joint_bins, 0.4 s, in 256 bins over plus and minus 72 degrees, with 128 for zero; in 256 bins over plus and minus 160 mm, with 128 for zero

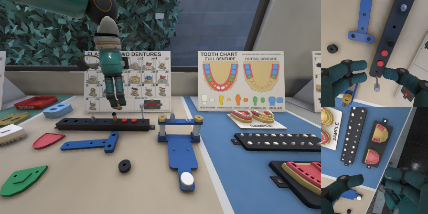R joints 67 100 -49 124 -74 90 22, 333 -360 1042, 0 0 -100, -93 -36 0, 34, tips 0 -27 130, 12 25 130, -12 25 131. L joints 90 46 -81 85 -85 80 70, 508 127 921, -2 -3 -100, 97 24 -2, 24, tips 0 21 129, 12 -20 131, -12 -20 131. Torso joints 485. Base. Head 0 28. Camera 199 0 1069, 88 0 -47, 0 -100 0

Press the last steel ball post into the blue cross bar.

128 128 128 128 128 128 128 70 128 128 128 128 128 128 128 128 128 120 142 129 121 128 126 100 47 128 128 128 128 128 128 128 128 128 128 128 128 128 128 128
